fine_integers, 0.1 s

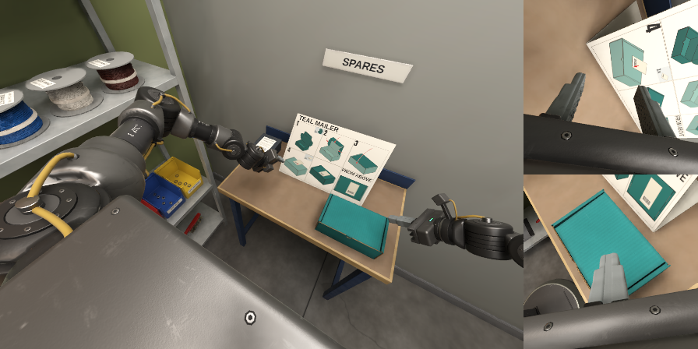R 587 -172 194, 28 65 -71, 92 -40 0, 0. L 646 297 138, 68 -17 -72, 49 -62 61, 60. Base. Camera 116 41 770, 54 34 -77, 53 -85 0
58731,-17250,19403,-21484,-14085,-8882,0,64618,29684,13816,23364,10163,8166,6002,0,0,0

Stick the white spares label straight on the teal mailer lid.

58649,-17251,19410,-21481,-14105,-8887,0,65798,35141,13663,21894,11760,7301,5852,-2,0,-2
